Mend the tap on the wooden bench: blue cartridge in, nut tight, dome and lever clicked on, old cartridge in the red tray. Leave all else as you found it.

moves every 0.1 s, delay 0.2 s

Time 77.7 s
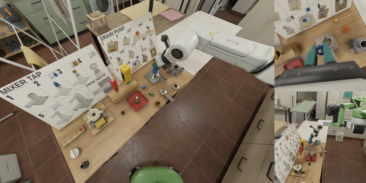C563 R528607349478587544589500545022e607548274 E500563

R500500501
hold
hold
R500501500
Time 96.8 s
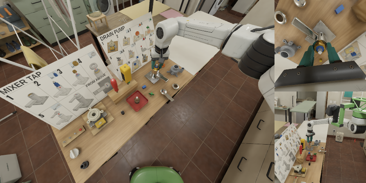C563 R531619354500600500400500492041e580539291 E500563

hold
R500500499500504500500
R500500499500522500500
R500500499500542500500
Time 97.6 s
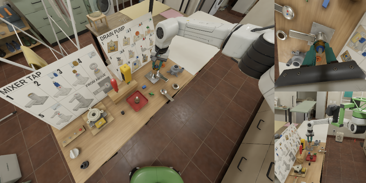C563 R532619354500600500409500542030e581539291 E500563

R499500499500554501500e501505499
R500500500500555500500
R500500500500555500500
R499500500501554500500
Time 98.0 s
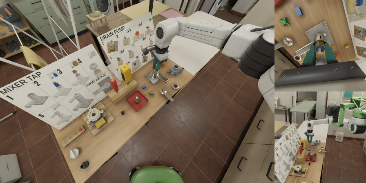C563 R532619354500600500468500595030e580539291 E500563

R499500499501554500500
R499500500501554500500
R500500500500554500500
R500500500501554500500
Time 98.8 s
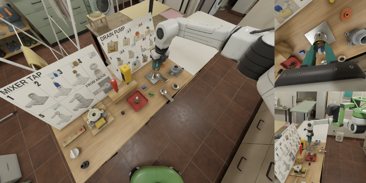C563 R532619354500600500596500528030e581540291 E500563

R500500500500554500500
R500500500500554500500
R500500500500554500500
R499500500500554500500
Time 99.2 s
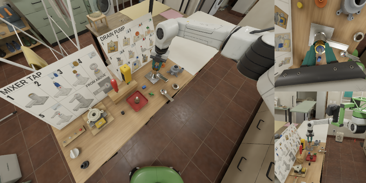C563 R531619354500600500586500450030e581540291 E500563

R499500500500554500500
R500500500500554500500
R500500500500554500500
R500500500500551500500
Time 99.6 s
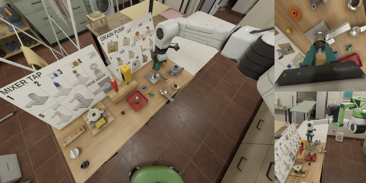C563 R532619354500600500524500403030e581540291 E500563

R500500500500532500500
R499500500500512500500
hold
hold
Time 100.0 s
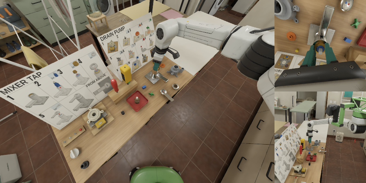C563 R532619354500600500458500409030e581540291 E500563

R500500500500499500511
hold
hold
hold
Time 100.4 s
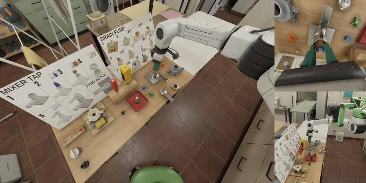C563 R531619354500600500456500410030e581540291 E500563

hold
hold
R500499499500497500500
R500499499500478500500
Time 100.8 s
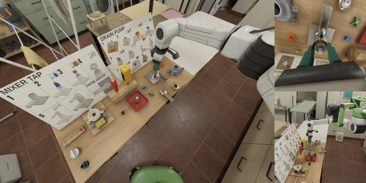C563 R531619354500600500457500410041e580540291 E500563

R500500500500457500500
R500500500500448500500
R500500500500447500500
R500499500500446500500
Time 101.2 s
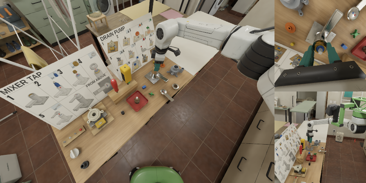C563 R531619354500600500497500400041e581540291 E500563

R500499500500446500500
R500500499501446500500
R500500499501446500500
R500500500500446500500
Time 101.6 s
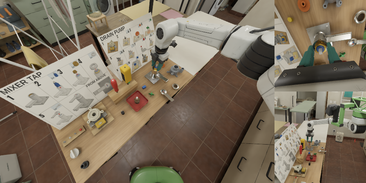C563 R531619354500600500570500428041e580539291 E500563

R500499500500446500500
R500499500500446500500
R501499500500446500500
R500500500500446500500
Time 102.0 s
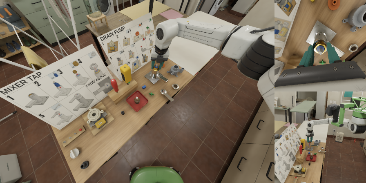C563 R531619354500600500600500501041e581539291 E500563

R500500500500446500500
R500500500501446500500
R500500499501446500500
R500499500500446500500
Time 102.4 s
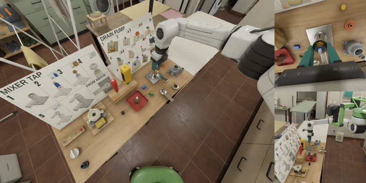C563 R531619354500600500569500573041e580539291 E500563

R500499500500446500500
R500500500500446500500
R500500500500446499500
R500500500500446499500
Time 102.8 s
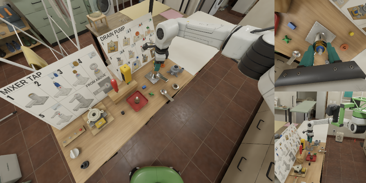C563 R531619354500600500495500600041e581539291 E500563

R500499500500446500500
R500499499500446500500
R500500499500446500500
R500500500500446500500
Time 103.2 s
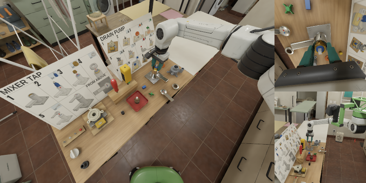C563 R531619354500600500424500566041e581539291 E500563

R500500500500450500500
R500499500500468500500
hold
hold
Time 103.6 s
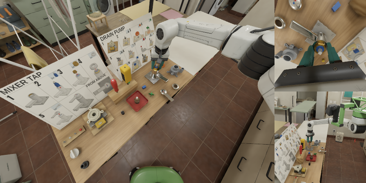C563 R531619354500600500400500497041e581539291 E500563

hold
R500500500500500500460
hold
hold
hold
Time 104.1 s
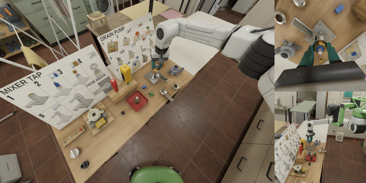C563 R532619354500600500400500493041e581539291 E500563

hold
hold
R500499499500512500500
R500499499500534500500
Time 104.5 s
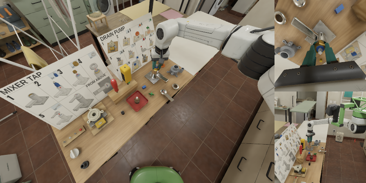C563 R532619354500600500400500493030e581539291 E500563

R500499499500549500500e501504499
R499499499500554500500
R499499499500554500500
R499499499500554500500
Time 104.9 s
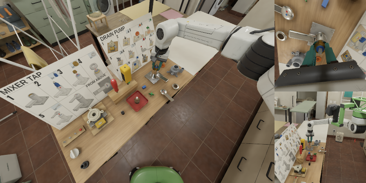C563 R532619354500600500410500543030e581540291 E500563

R500499499500554500500
R500499500500555500500
R500499500500555500500
R499499500500554500500
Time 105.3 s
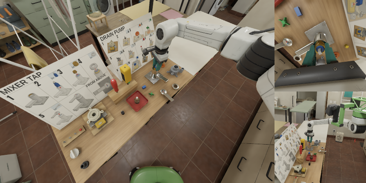C563 R532620354500600500468500595030e581540291 E500563

R499499499500554500500
R499499500500554500500
R500499500500554500500
R500499500500554500500
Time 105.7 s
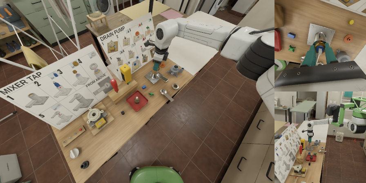C563 R532620354500600500547500588030e581540291 E500563

R500499500500554500500
R499499500501554500500
R499499500501554500500
R499499500501554500500
